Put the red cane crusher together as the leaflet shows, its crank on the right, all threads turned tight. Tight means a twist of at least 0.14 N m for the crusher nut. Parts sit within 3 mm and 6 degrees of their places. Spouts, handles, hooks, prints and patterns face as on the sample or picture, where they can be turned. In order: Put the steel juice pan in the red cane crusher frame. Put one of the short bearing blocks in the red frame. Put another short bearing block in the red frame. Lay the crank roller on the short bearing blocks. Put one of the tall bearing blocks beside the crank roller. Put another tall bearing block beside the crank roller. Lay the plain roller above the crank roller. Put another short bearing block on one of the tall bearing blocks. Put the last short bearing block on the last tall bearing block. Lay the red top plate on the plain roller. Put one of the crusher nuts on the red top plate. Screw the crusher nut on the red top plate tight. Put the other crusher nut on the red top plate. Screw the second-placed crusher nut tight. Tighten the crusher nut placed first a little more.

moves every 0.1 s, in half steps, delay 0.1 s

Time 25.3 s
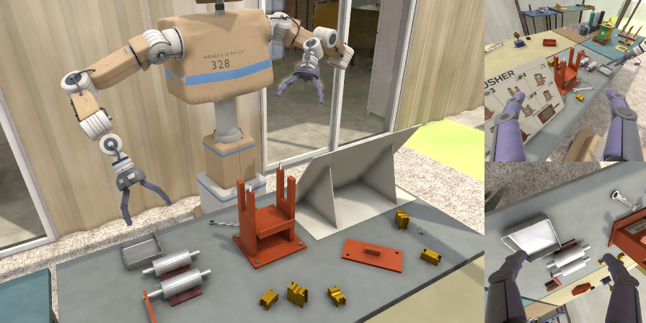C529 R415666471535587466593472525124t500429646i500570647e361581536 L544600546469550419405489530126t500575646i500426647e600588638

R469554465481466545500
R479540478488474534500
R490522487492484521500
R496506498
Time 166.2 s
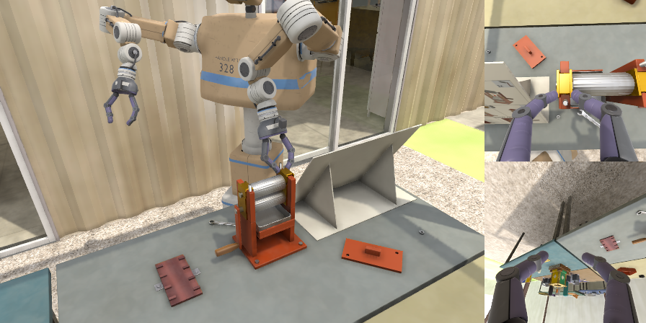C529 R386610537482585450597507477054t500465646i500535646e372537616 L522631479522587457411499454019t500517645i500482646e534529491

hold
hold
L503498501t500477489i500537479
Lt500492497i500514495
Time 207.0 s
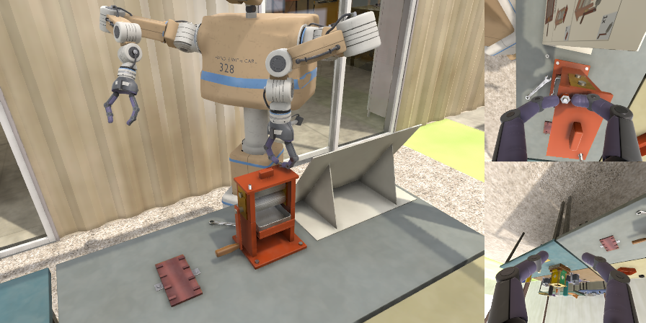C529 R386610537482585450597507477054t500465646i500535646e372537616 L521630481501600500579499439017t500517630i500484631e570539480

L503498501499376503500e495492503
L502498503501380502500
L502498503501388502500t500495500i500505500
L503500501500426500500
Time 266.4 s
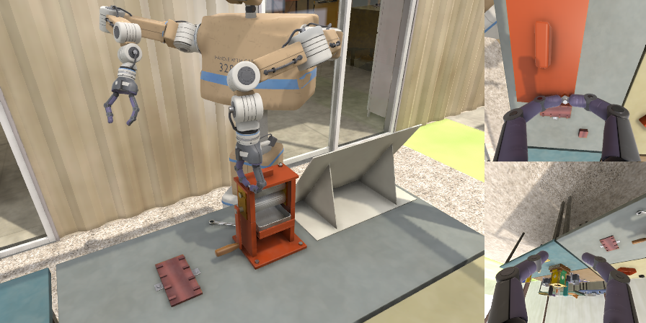C529 R386610537482585450597507477054t500465646i500535646e372537616 L498631452500600500557500418010t500513630i500487631e540545483

Lt500487491i500521485
Lt500482487i500527479
Lt500483488
L504498502500506500500t500482488i500528479
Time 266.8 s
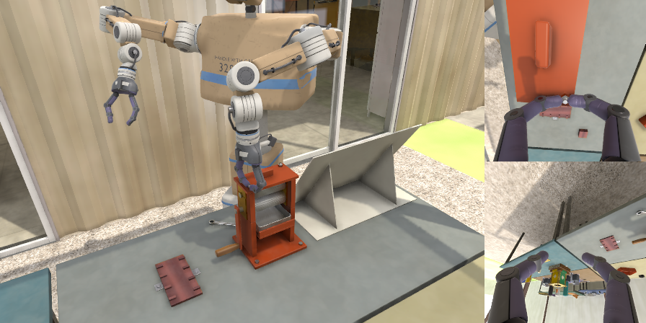C529 R386610537482585450597507477054t500465646i500535646e372537616 L498631452500600500557500418008t500512629i500488630e540545483

L504498502500542500500
L504498502500582500500t500482487
L504498502500604500500
L504498502498604501500
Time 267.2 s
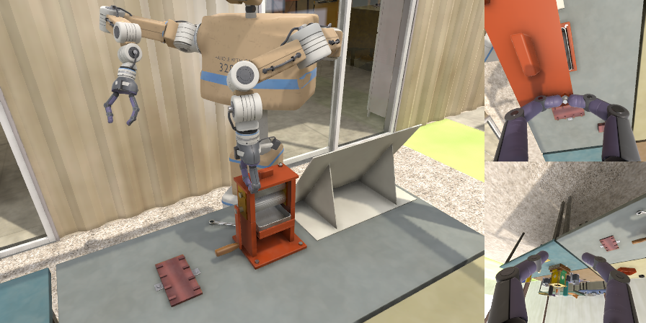C529 R386610537482585450597507477054t500465646i500535646e372537616 L498631452500600500513500401007t500512629i500488630e540543484

L504498502498604501500
L504498502500608500500e495498503
L504498502500608500500
L504500502500606500500e496506500
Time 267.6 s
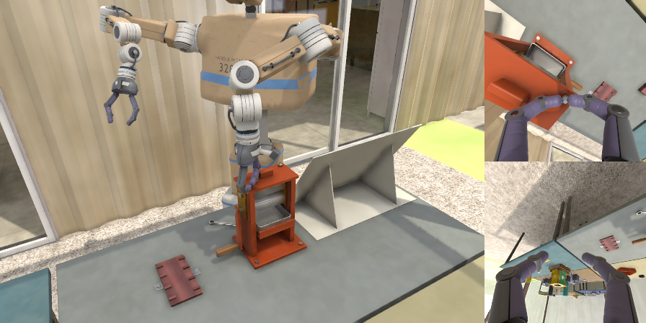C529 R386610537482585450597507477054t500465646i500535646e372537616 L498631452500600500441500419007t500512630i500488630e540541484

L504498502498604501500
L504498502500606500500e496508500
L504498502500606500500
L504498502500598500500e496506500
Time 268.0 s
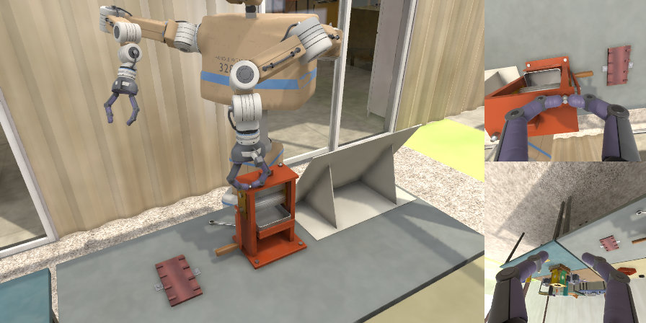C529 R386610537482585450597507477054t500465646i500535646e372537616 L498631452500600500402500482007t500512630i500488631e540541484

L504498502498566501500
hold
hold
hold
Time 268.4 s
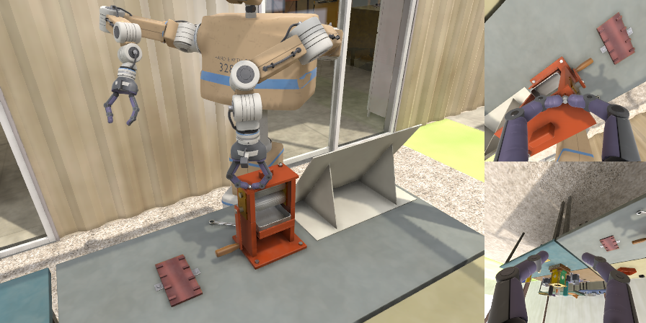C529 R386610537482585450597507477054t500465646i500535646e372537616 L498631452500600500401500511007t500512630i500488631e540541484

Lt500490494i500516490
L504498502500494500500t500501500i500501500
L504496502500462500500t500502500i500498500
L504498502500424500500t500504500i500496500
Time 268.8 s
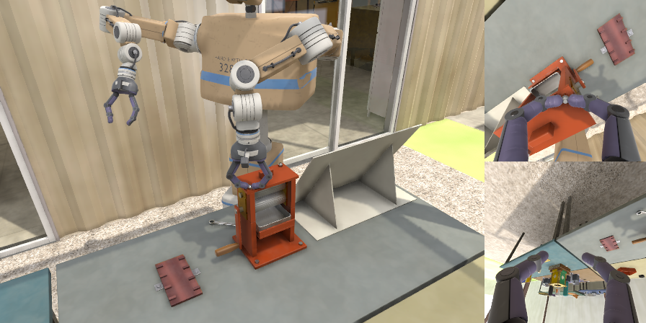C529 R386610537482585450597507477054t500465646i500535646e372537616 L498631452500600500400500500009t500513630i500487631e540541484

L504498502501404502500t500504500i500496500
L504498502501402502500
L504498502500402500500
L504500502502406499500e488510503
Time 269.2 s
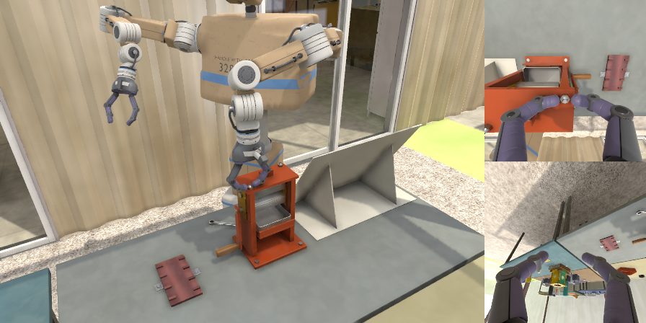C529 R386610537482585450597507477054t500465646i500535646e372537616 L498631452499600500423499436017t500517630i500484631e541545483

L504500502500438500500
hold
L505498504500496500500
hold
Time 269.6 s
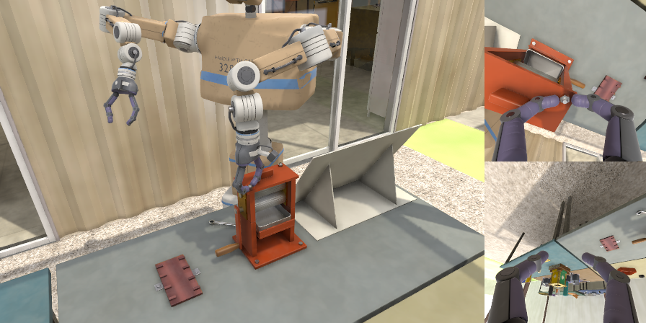C529 R386610537482585450597507477054t500465646i500535646e372537616 L498631452500600500443500418017t500517630i500484631e541545483

Lt500494500i500505500
hold
Lt500495500i500505500
Lt500501500i500501500
Lt500494495i500511493
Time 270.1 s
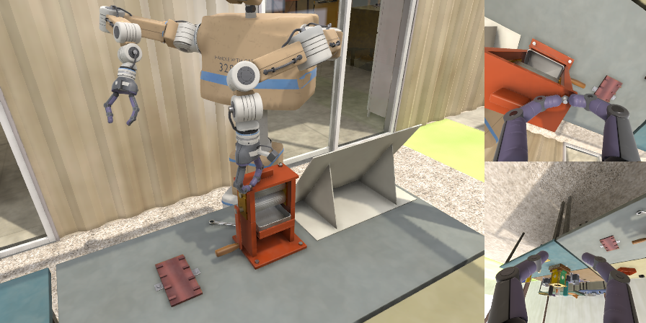C529 R386610537482585450597507477054t500465646i500535646e372537616 L498631452500600500443500418009t500513631i500487631e541545483

Lt500486490i500522484
Lt500482487i500527478
Li500527479
Lt500481487i500528478
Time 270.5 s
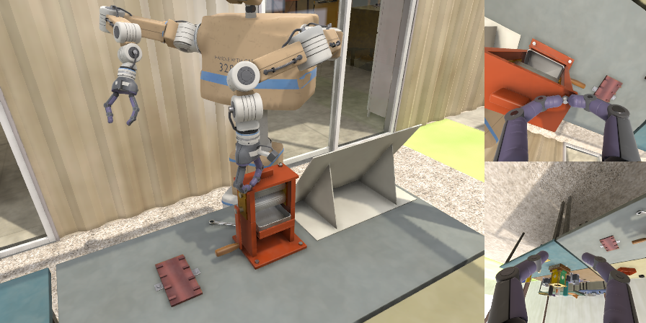C529 R386610537482585450597507477054t500465646i500535646e372537616 L498631452500600500443500418007t500512629i500488630e541545483

L504498502
hold
L504498502500506500500
L504500502500530500500
L504500502500552500500
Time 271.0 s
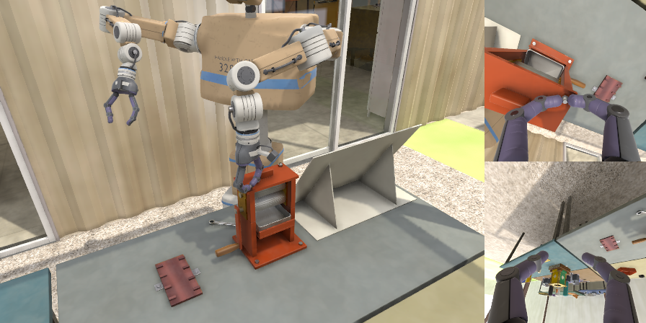C529 R386610537482585450597507477054t500465646i500535646e372537616 L498631452500600500440500420007t500512629i500488630e540545483

L504498502500542500500
hold
hold
hold
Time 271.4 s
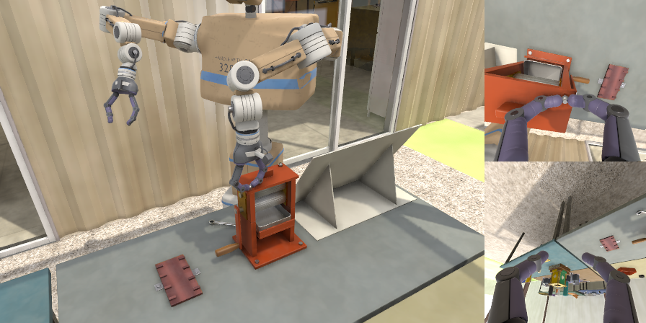C529 R386610537482585450597507477054t500465646i500535646e372537616 L498631452500600500424500435007t500512630i500488631e540544484

L504500502500530500500
L504500502500554500500
L504500502500544500500
hold
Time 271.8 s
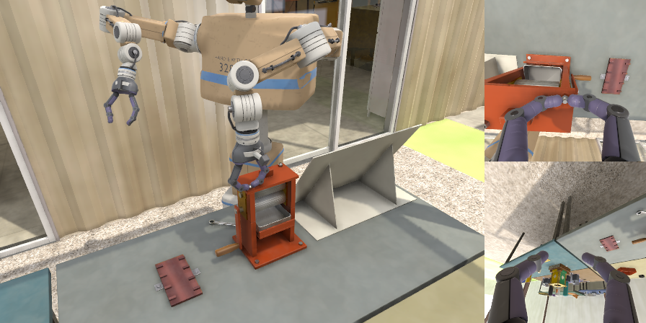C529 R386610537482585450597507477054t500465646i500535646e372537616 L498631452500600500411500454007t500512630i500488631e540543484

hold
hold
L504500502498530501500
L504500502498554501500
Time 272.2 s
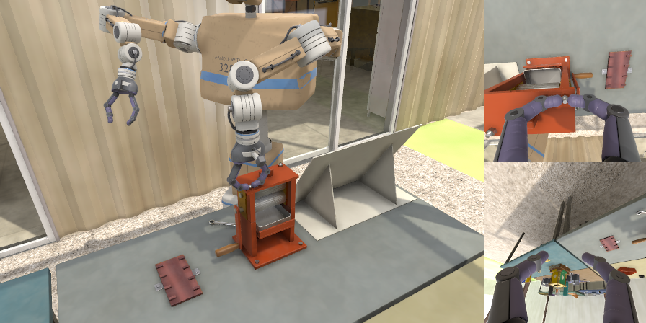C529 R386610537482585450597507477054t500465646i500535646e372537616 L498631452500600500409500458007t500512630i500488631e540542484

L504498502500544500500
hold
L504500502501506502500
hold
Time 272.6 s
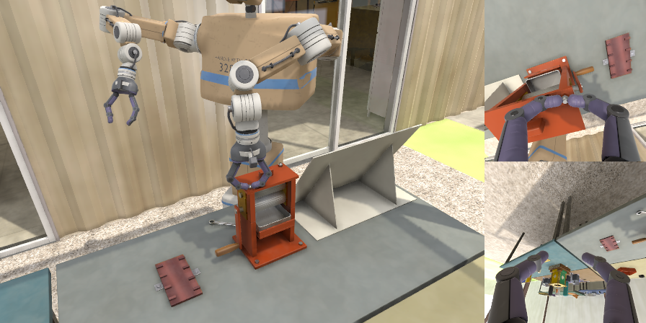C529 R386610537482585450597507477054t500465646i500535646e372537616 L498631452500600500402500481007t500512630i500488631e540541484

hold
Lt500486491i500523484
L504498502t500495497i500509495
Lt500501500i500499500
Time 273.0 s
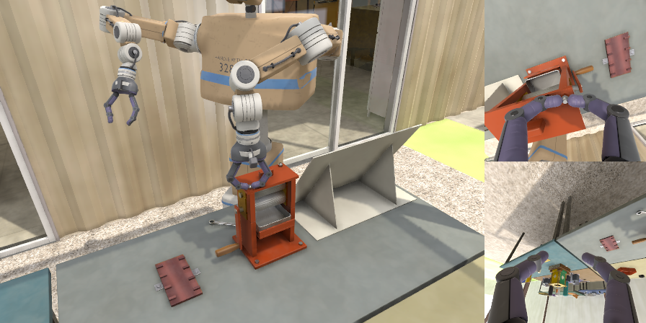C529 R386610537482585450597507477054t500465646i500535646e372537616 L498631452500600500402500482007t500512630i500488631e540541484

Lt500503500i500497500
Lt500505500i500495500
Lt500506500i500494500
Lt500504500i500496500
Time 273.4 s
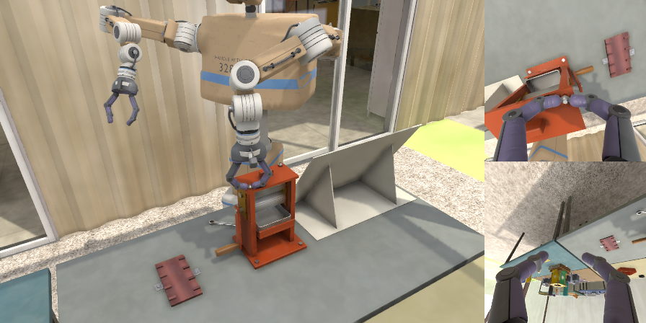C529 R386610537482585450597507477054t500465646i500535646e372537616 L498631452500600500402500482015t500516630i500485631e540541484

Li500498500
L504496502
L504492502
L505486504
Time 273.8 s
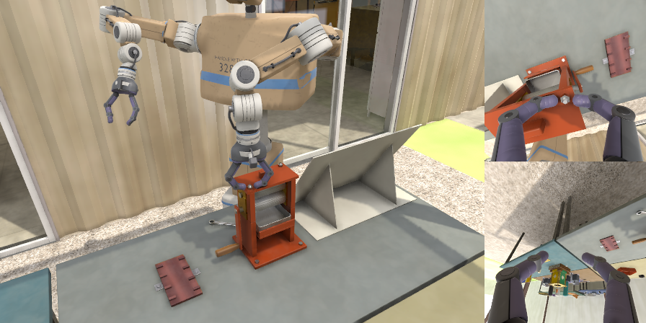C529 R386610537482585450597507477054t500465646i500535646e372537616 L498631452500600500402500482021t500519630i500482631e540541484

L510474508500498500500
L516462518500494500500t500498500i500501499
L532452536500486500500i500501500
L548446555500478500500t500499500i500501500
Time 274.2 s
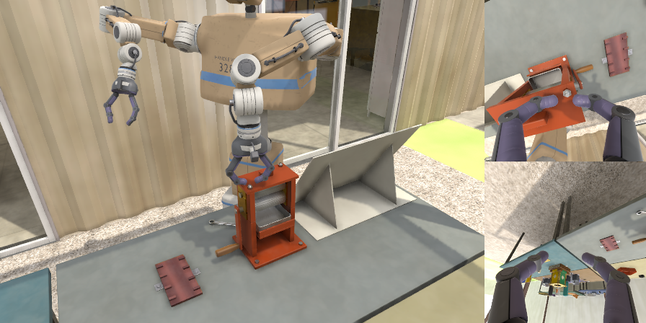C529 R386610537482585450597507477054t500465646i500535646e372537616 L500625455499600500402499479019t500518630i500482630e546536483

L562458572500470500500
L570480581502466499500e581476497
L571510583502466499500e570486499
L565534577502468499500e556506496
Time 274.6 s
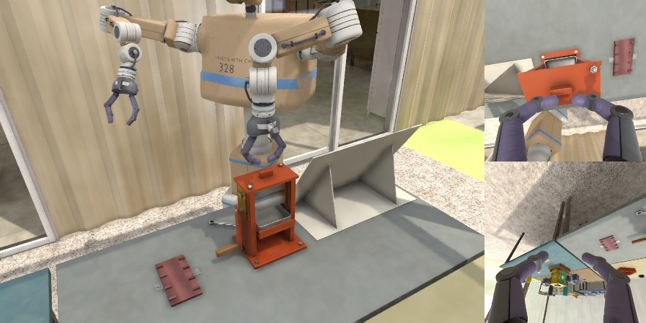C529 R387610537482585450597507477054t500465646i500535646e372537616 L512619469499600499409499459018t500518630i500483630e564530482

L551538563503474501500
L538530545504482500500
L519516523502490499500
hold
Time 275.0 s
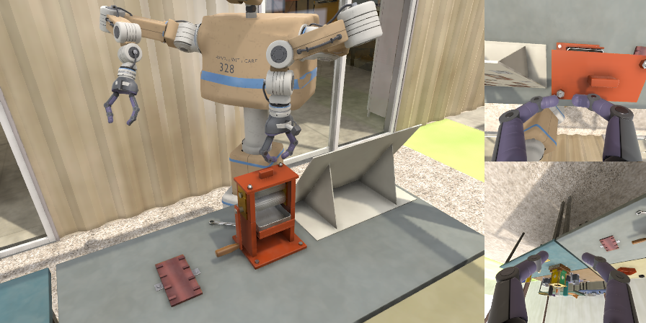C529 R387610537482585450597507477054t500465646i500535646e372537616 L521626481499600500417499445018t500518630i500483630e571533481

hold
hold
hold
hold
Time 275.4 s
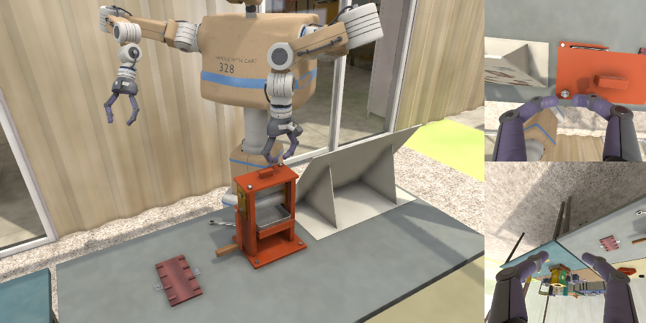C529 R387610537482585450597507477054t500465646i500535646e372537616 L521626481500600500417500444018t500518630i500483630e571533481

L501498502
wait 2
L503498501
hold
L503500501500502500500
L503504501500512500500
L503510501500520500500
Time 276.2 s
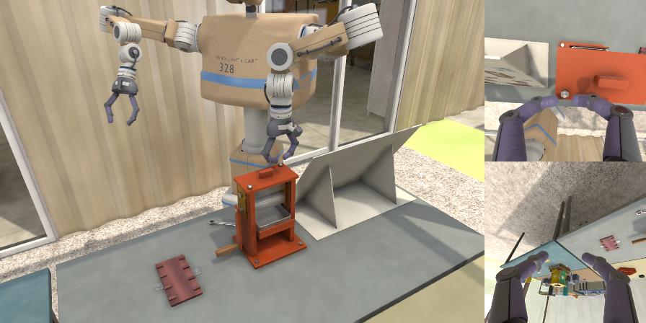C529 R387610537482585450597507477054t500465646i500535646e372537616 L521627481500600500415500447018t500518630i500483630e570534481

L504514502500518500500
L502516503500514500500
L503514501500508500500
L503510501
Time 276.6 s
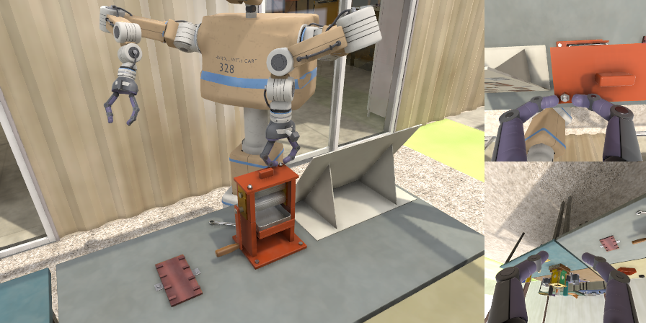C529 R387610537482585450597507477054t500465646i500535646e372537616 L521630481500600500410500456018t500518630i500483630e569536480

hold
hold
hold
Lt500496500i500505500
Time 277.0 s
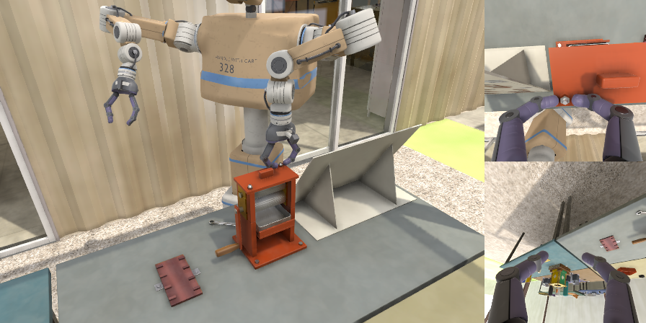C529 R387610537482585450597507477054t500465646i500535646e372537616 L521631481500600500410500456018t500518630i500483630e569536480

hold
Lt500496500i500505500
Lt500497500i500502500
Lt500500501i500499500
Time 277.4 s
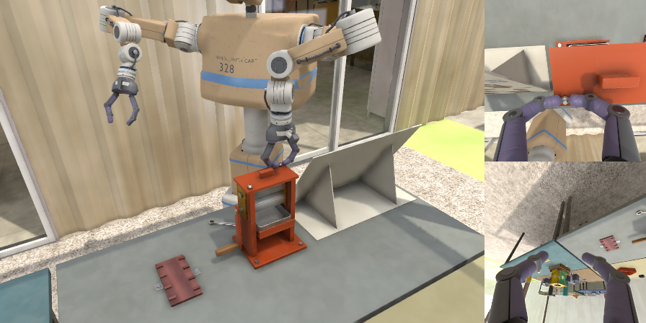C529 R387610537482585450597507477054t500465646i500535646e372537616 L521631481500600500410500456010t500513630i500487631e569536480

Lt500495496i500511493
Lt500488491i500522485
Lt500483487i500528478
Lt500484488i500527479
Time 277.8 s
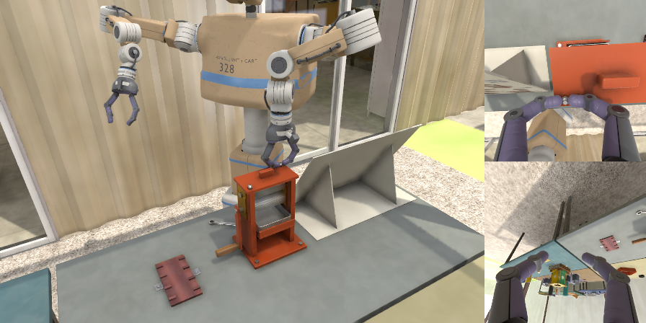C529 R387610537482585450597507477054t500465646i500535646e372537616 L521631481500600500410500456008t500512629i500488630e569536480

Lt500483488i500528479
hold
hold
Lt500483487
L501500502500516500500
